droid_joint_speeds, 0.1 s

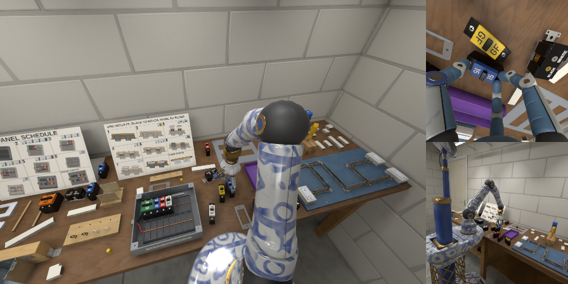R joints 23 29 16 117 -13 37 5, 460 -64 943, 0 0 -100, 100 -4 0, 39, tips 0 -60 147, 10 6 146, -10 6 147. Torso joints 594. Base. Camera 20 130 1625, 72 -18 -67, -25 -97 0

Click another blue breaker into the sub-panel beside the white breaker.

[0.00, 0.00, 0.00, 0.00, 0.00, 0.00, 0.00, 0.74, 0.000, 0.077, 0.000, -0.035, -0.025, -0.018, 0.029, -0.019, -0.018, 0.000, 0.000, 0.000, 0.00]
